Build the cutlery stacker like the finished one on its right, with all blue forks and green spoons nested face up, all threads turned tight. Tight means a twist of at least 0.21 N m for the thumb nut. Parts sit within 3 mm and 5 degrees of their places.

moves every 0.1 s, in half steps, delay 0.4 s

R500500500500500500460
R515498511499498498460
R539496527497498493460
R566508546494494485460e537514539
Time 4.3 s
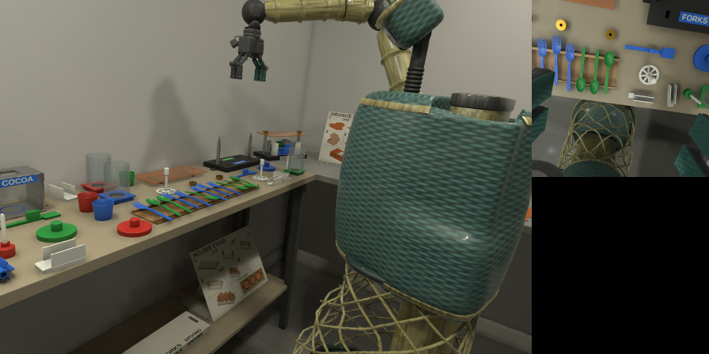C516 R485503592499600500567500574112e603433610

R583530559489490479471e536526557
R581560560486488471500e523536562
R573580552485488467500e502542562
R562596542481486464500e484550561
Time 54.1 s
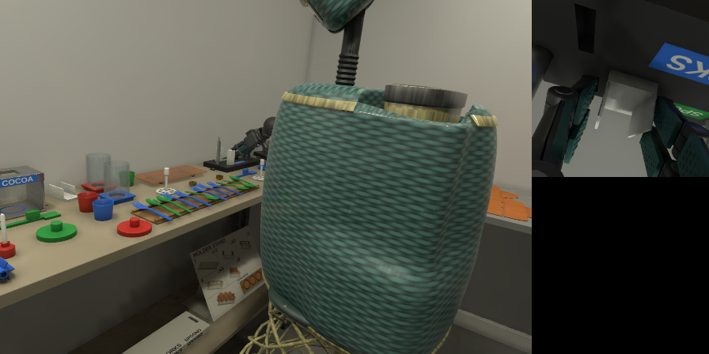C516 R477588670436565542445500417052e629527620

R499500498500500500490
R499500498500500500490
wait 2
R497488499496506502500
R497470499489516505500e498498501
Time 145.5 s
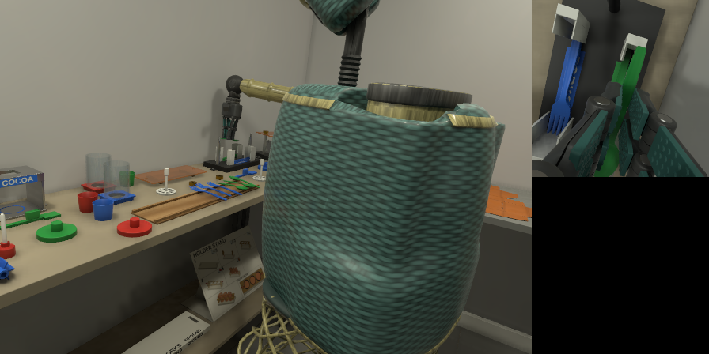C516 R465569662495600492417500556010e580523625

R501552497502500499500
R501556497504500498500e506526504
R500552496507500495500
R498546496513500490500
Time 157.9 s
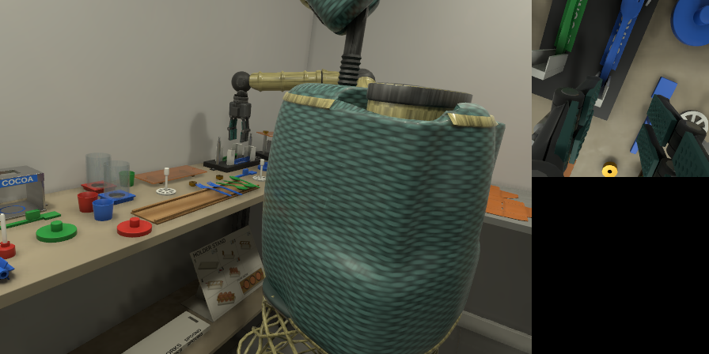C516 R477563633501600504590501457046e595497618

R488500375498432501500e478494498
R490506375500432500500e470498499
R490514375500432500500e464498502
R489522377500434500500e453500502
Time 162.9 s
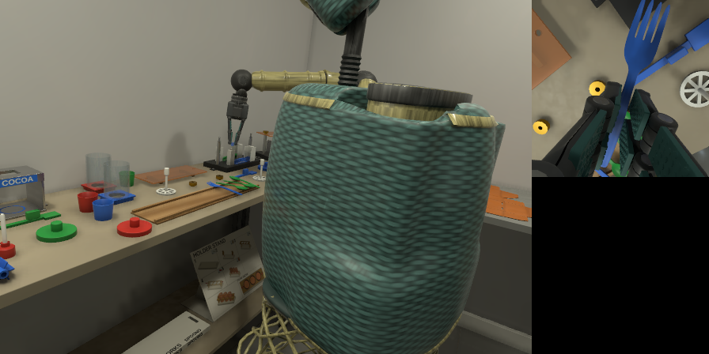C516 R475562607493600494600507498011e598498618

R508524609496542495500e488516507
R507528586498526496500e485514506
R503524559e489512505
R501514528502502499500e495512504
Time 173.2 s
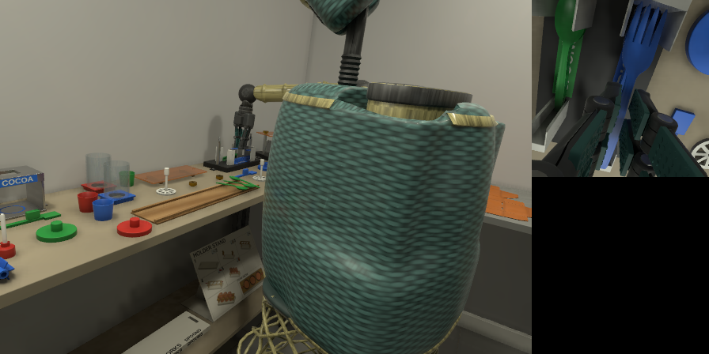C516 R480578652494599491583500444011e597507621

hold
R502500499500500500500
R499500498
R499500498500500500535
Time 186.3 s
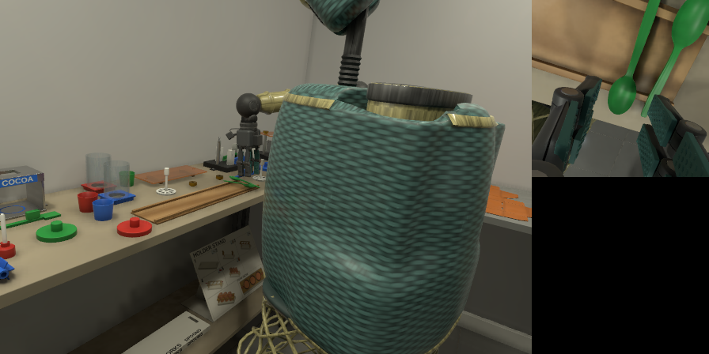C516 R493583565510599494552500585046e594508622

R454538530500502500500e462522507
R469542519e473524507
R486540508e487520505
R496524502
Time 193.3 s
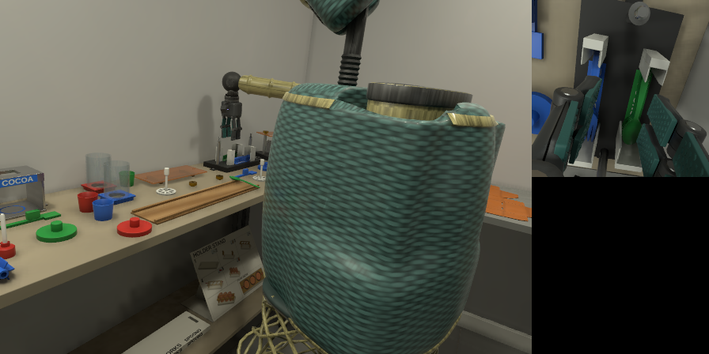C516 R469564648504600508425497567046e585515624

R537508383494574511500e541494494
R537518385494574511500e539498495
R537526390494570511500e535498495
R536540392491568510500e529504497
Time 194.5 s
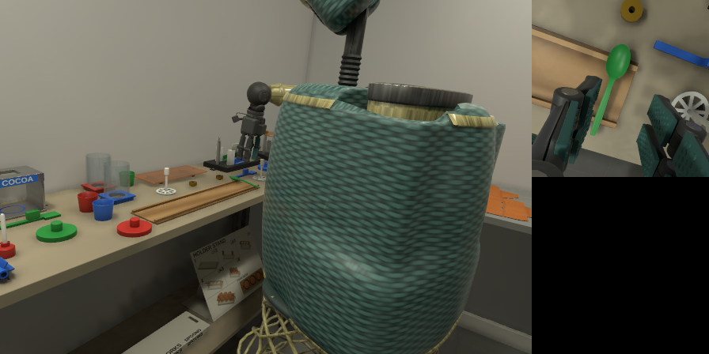C516 R491574581490599507552499585046e608513622

hold
R500524500498502501474
R500548500
R500554500500502500500e496526506
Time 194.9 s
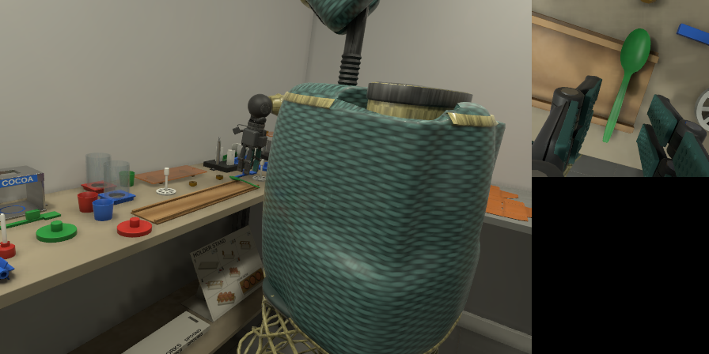C516 R492583577490599507553500585046e607516622

R502544499e498524505
R501526497e497518503
R499508498e496508502
hold
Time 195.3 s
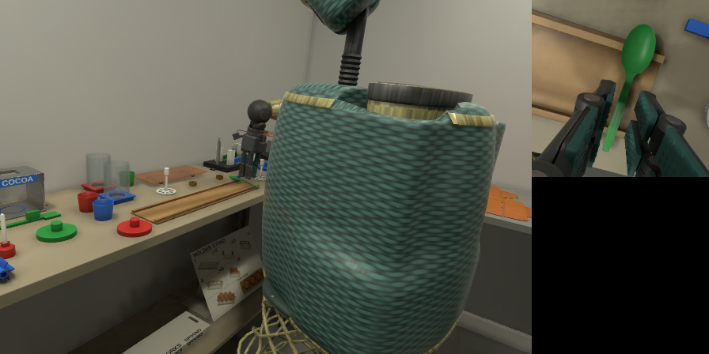C516 R492589577490599506554500584020e607518623

hold
R500498500500500500486
hold
hold
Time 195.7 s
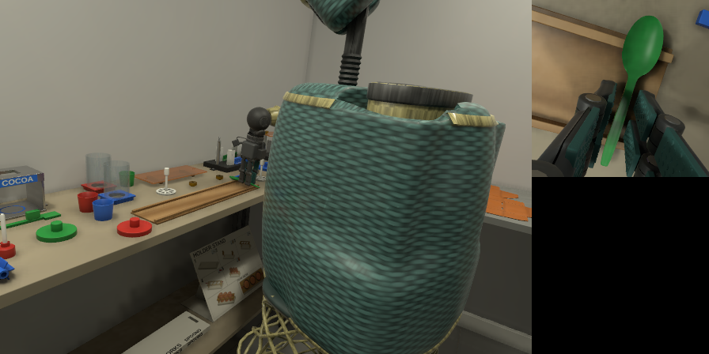C516 R492594577490599506555500584020e606522624

hold
hold
hold
R499500498500500500504
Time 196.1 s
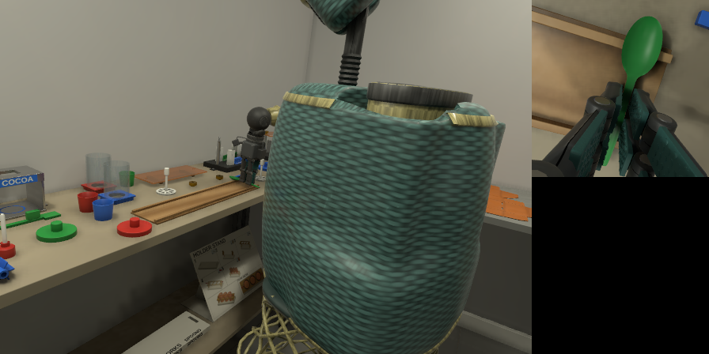C516 R492594577490599506555500584010e606522624

hold
R500496500
R498472505
R495446515500504500500
R487428538497518499500
R478422563494532500500e512476493
R471426583492546501500e509482494
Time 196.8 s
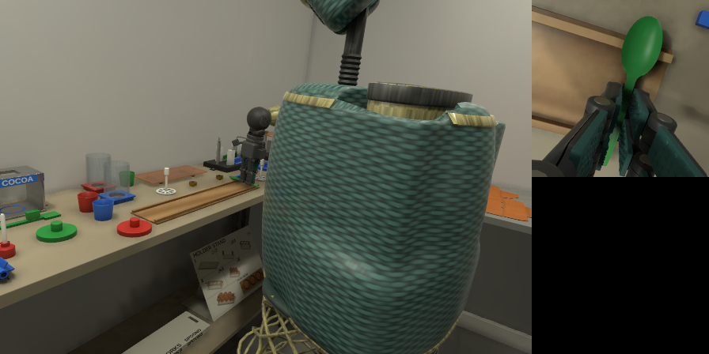C516 R492594577490599506555500584010e606522624

R469434593491556499500e498482496
R467444598491562499500e490482497
R464454603491564499500e485486500
R463466606491566499500e477488501
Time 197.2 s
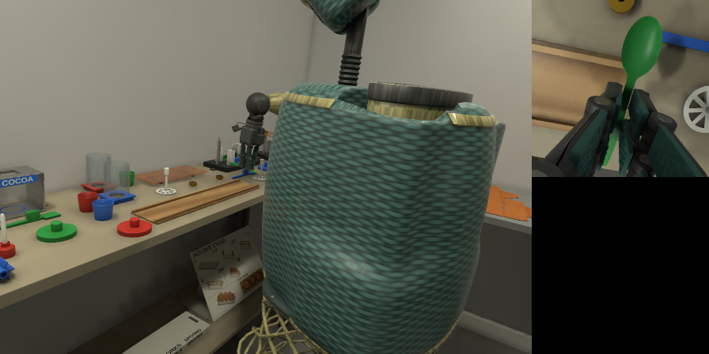C516 R490579585491599505565502576010e608516622

R464474608490568497500e470488501
R463482610490568497500e462490503
R461488611492566497500e454494504
R461498611494564496500e448496504
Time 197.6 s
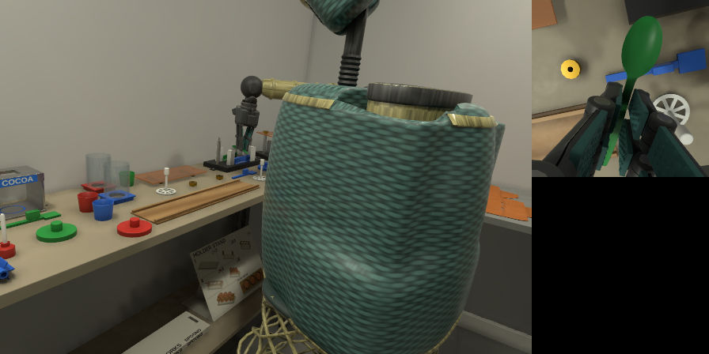C516 R483567607492600500591507540010e607512621

R463508610494562496500e446502505
R464518608494556496500e441508505
R465526601496548495500e439512503
R472530579498532496500e450514503
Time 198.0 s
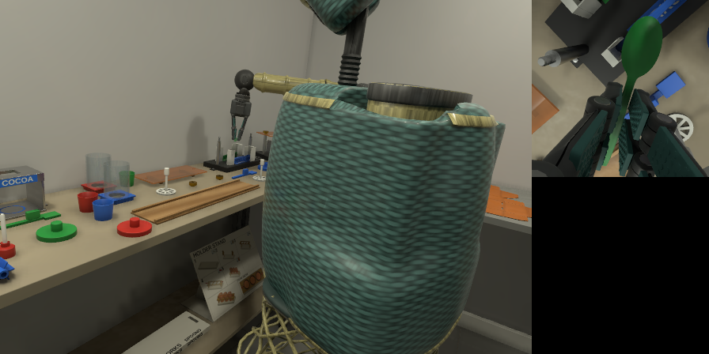C516 R475562631494600495599506490010e598510622

R481528553502514499500
R490516528503504501500
hold
hold
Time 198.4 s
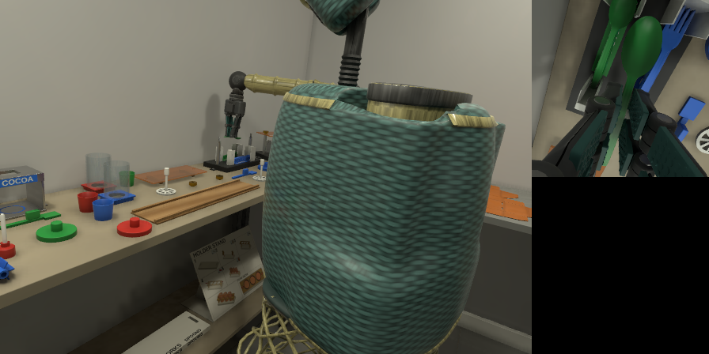C516 R468565654495599491587500450010e585512623

hold
hold
hold
R499520498
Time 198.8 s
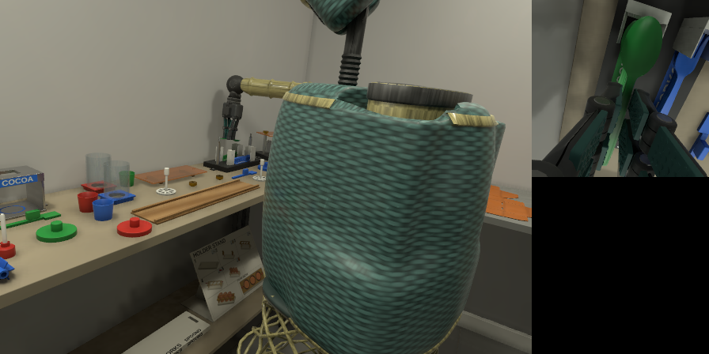C516 R465569662494600492583500444010e581513623

R499542498
R499552498e500526506
R497550499502500499500
R499544498510500494500
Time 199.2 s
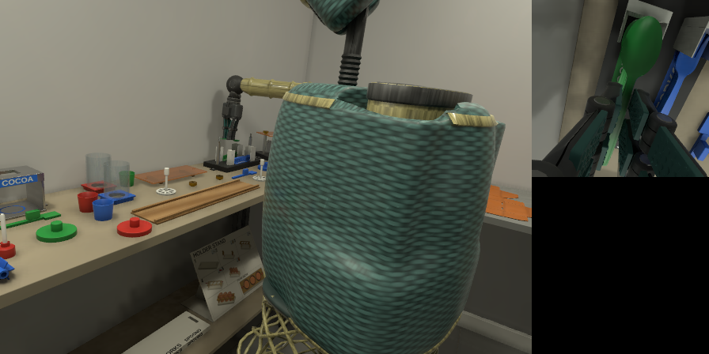C516 R465569662494600492583500444010e581513623

R498536494517500489500
R495532493521500487500
R496530495521500487500
R498518496511500491500e487500499
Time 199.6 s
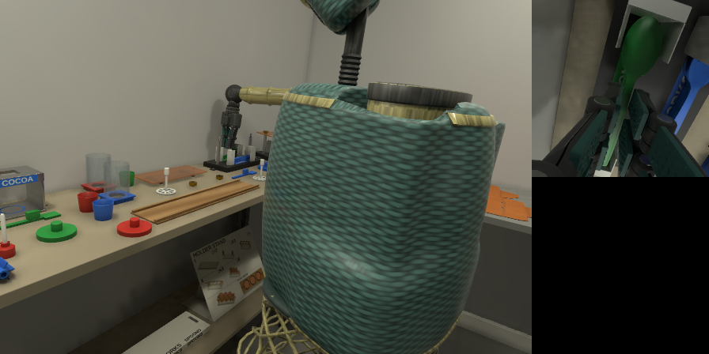C516 R465580662496600493583500445010e581517624

hold
R500500500500500500500
hold
hold
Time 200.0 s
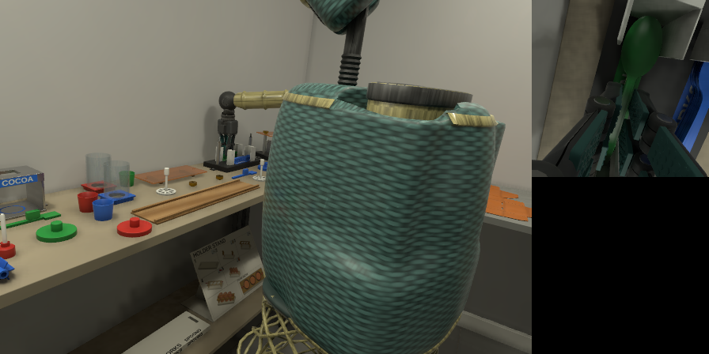C516 R464587661505600507583500445010e577515624

R499500498500500500536
hold
hold
hold
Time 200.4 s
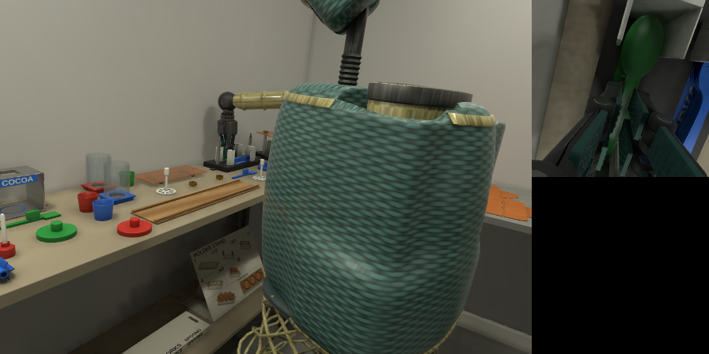C516 R465587661505600508583500444010e576516624

hold
hold
hold
hold
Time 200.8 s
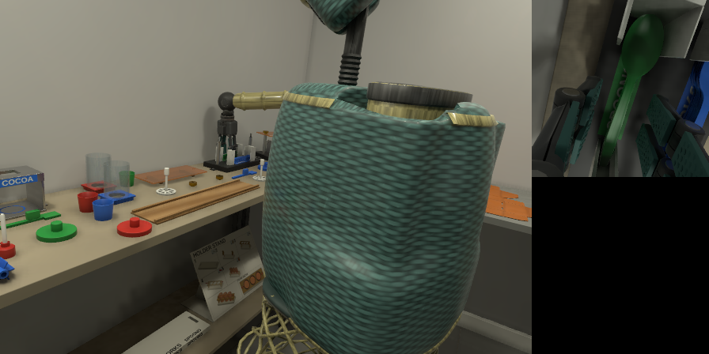C516 R464587661505600508583500445046e576516624

R500490500
R500464500
R502434495e504472494
R506408478e516464491
R516402459e526456489
R528412432e541456490
R539434411e555464491
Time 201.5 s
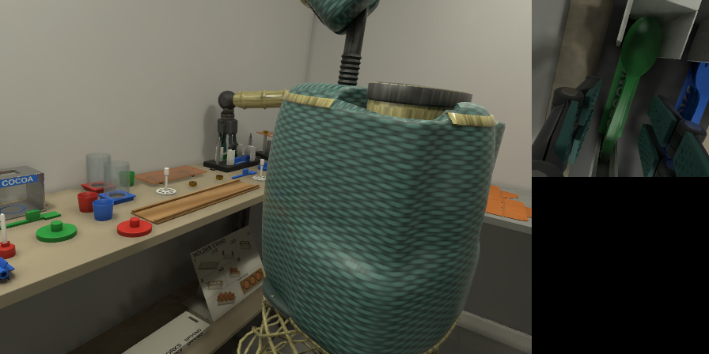C516 R465584661505600508583500444046e576514623

R545462398e557474492
R547486392e556488494
R548510390e552496496
R546532395e542504498
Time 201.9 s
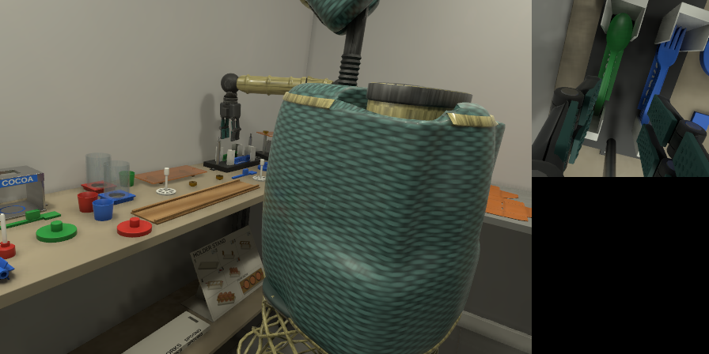C516 R468565652505600508583500445046e582506621

R540556408e533514502
R532572424e524524505
R520570453e511524506
R509554475e502520506
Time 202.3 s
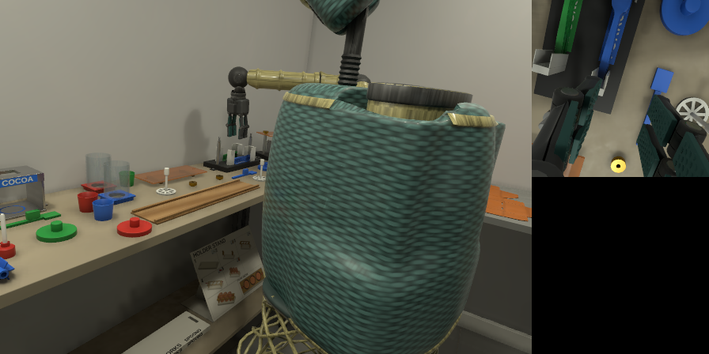C516 R478561629505600509583501445046e595502620

R504530488
hold
hold
hold
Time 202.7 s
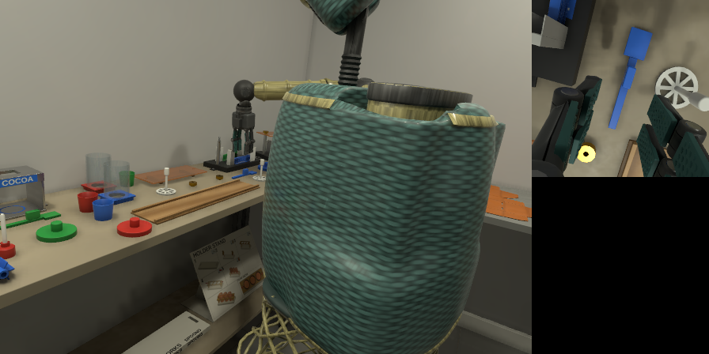C516 R484574614505600508583501445046e600505620

B500500501
B500500510
B500500524
R496500500 B500500539
R495500498 B500500551
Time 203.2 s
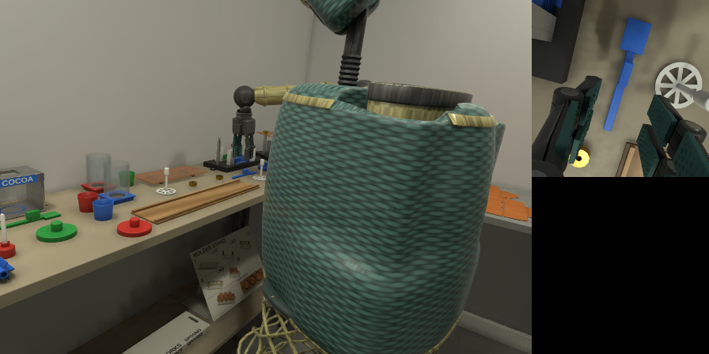C516 R485578612505600508583500445046e601507621

R497500497 B500500561
B500500568
B500500572
B500500573
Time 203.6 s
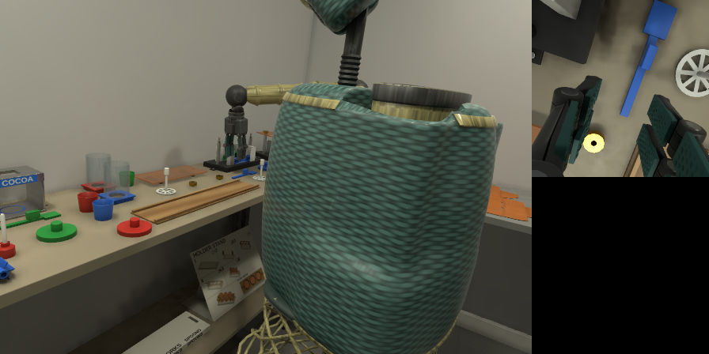C516 R474578607504600508587500450046e589507624

R498498496 B500500568
R499498498 B500500561
B500500552
B500500539
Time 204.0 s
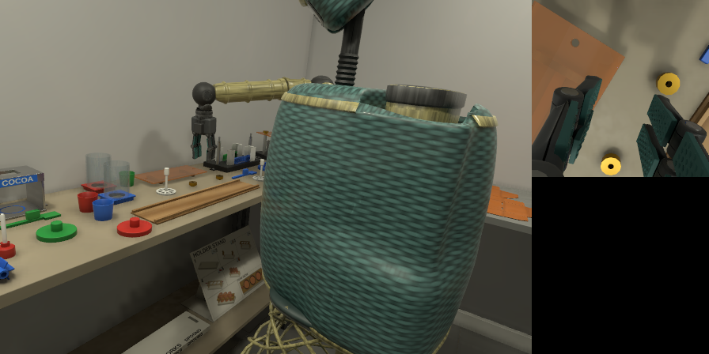C516 R444578588503600508595500468046e553507627

R503498501 B500500526
R503498503
R505500502
hold
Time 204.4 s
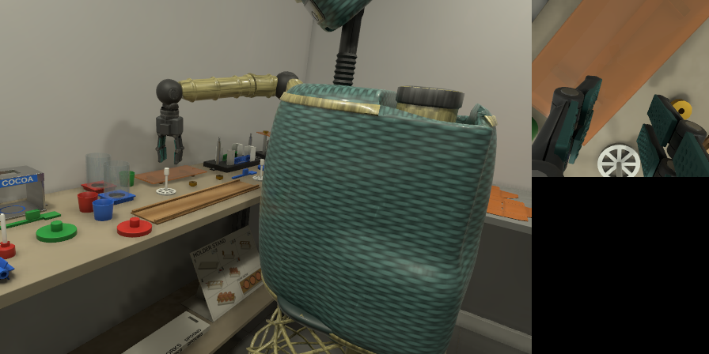C516 R419578565502600509599500487046e520507623

R500500500
hold
hold
hold
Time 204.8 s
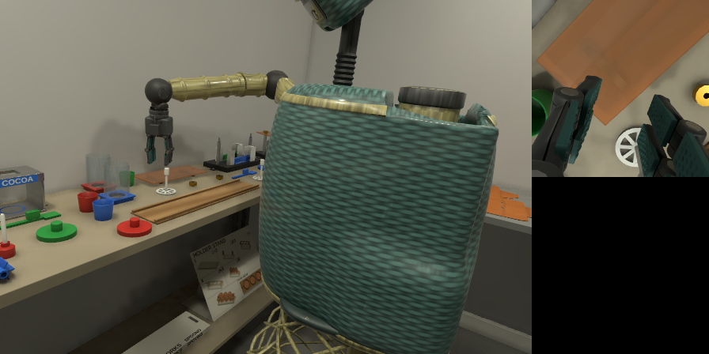C516 R415578559501600509600500491046e512507622

R502480473500494500500
R503460443499484498500
R497446413498458496500e458472472
R490446392498432494500e439476462
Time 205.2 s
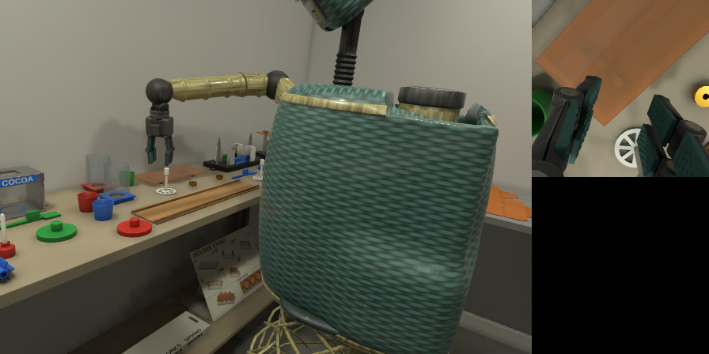C516 R415578559501600509600500491046e512507622

R480458387497418493500e428480456
R472468388495414493500e421488450
R466478391495414493500e418496447
R464486396496414495500e420502446
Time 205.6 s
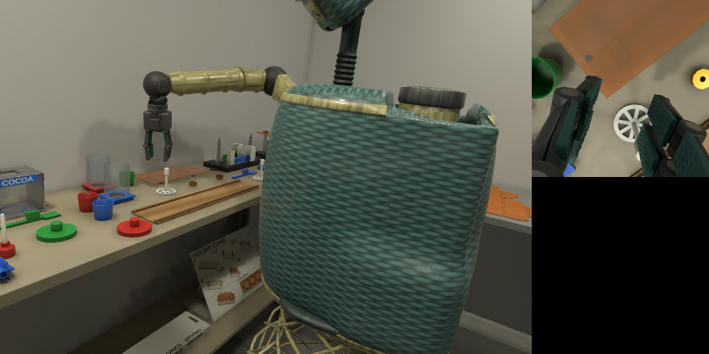C516 R415570548501600508600499507046e507502618

R461496399496414495500e422508446
R456502403496414495500e421516444
R453506405495414498500e422524441
R451512406495414498500e426526440
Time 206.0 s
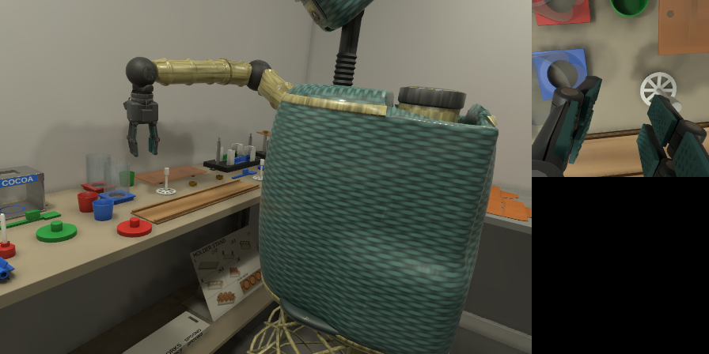C516 R409563524501600507576495564046e491499608

R448520409495414498500e426532435
R443526409496414500500e426536431
R438536411496414500500e430540429
R435544414496414502500e430548423
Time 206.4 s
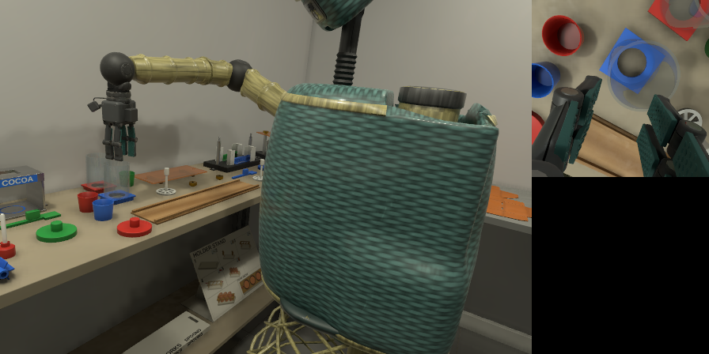C516 R400563503501600504521496598046e473502595

R428556419496418502500e434556423
R427564428496426502500e441556425
R439560447499452503500e459542441
R456548466499478503500e472532457
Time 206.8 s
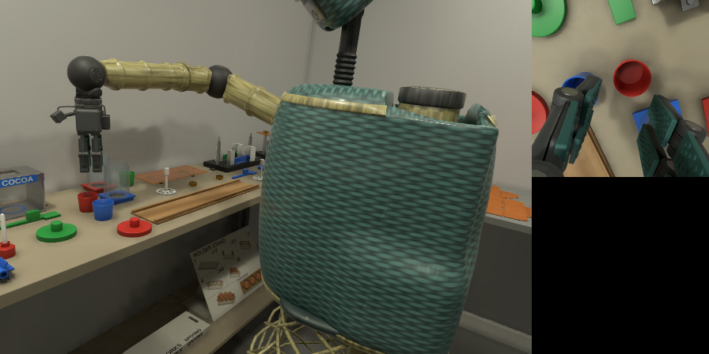C516 R387568483501600502458499591046e457509579

R475526486499492503500
hold
R501500502
hold
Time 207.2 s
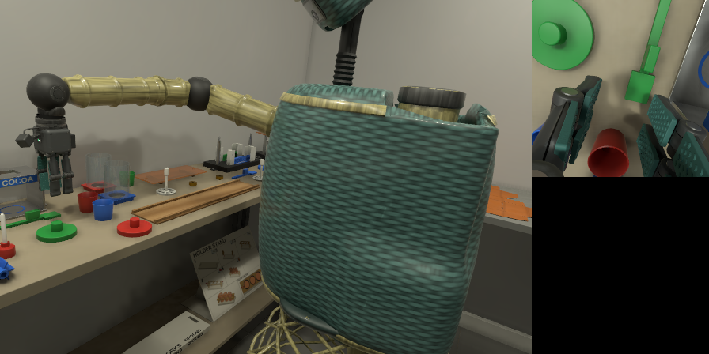C516 R373581467501600501418501558046e444520563

hold
R498500501
R487510495500502500478
R466530481
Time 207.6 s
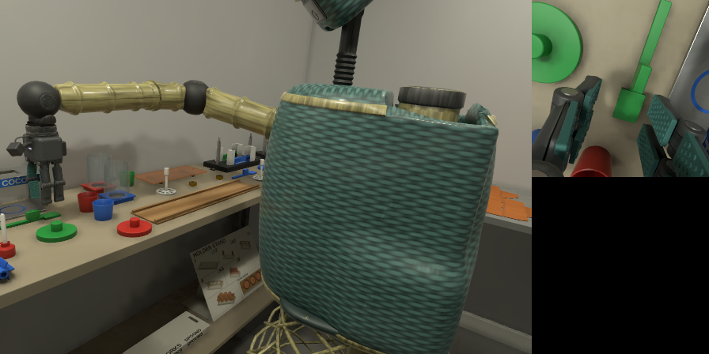C516 R370584466500600500416500554046e443523561

R462548475e478532462
R474556483e483538474
R489544494
R496520502
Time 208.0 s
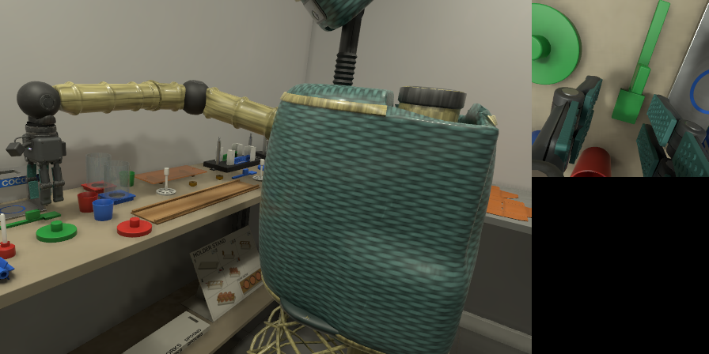C516 R369585465500600500416500555040e442523560

hold
hold
hold
hold
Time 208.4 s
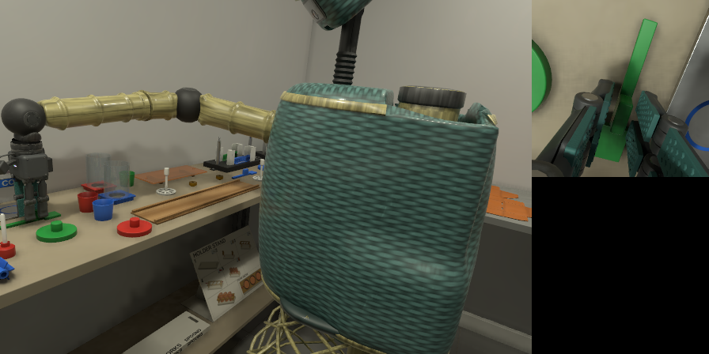C516 R363595462501600500417500555024e439529554

R499500498500500500482
hold
hold
hold
hold
